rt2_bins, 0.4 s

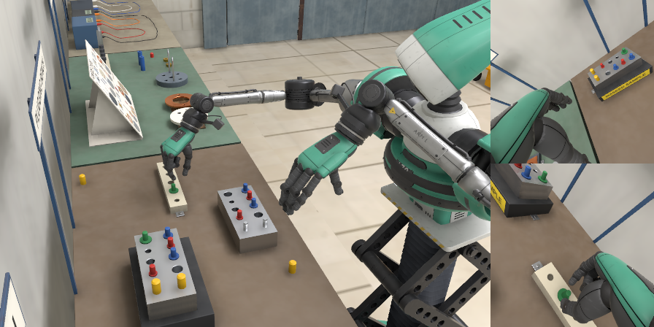R 592 -410 87, 1 2 -100, 94 34 2, 13, tips 15 27 124, 15 67 125, 6 43 73, -10 39 65, -22 39 60. L 459 137 331, 0 0 -100, -100 0 0, 96, tips 15 12 123, 21 -106 124, 4 -106 125, -13 -107 122, -28 -104 102. Base. Camera 869 822 880, -32 -80 -52, -93 37 0

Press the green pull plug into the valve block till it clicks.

0 139 121 116 128 128 128 221 128 128 128 128 128 128 128 128 128 128 128 128 128 128 128 128 128 128 128 128 128 0 128 128 128 128 128 128 128 128 128 128 128 128 128 128 128 128 128 128
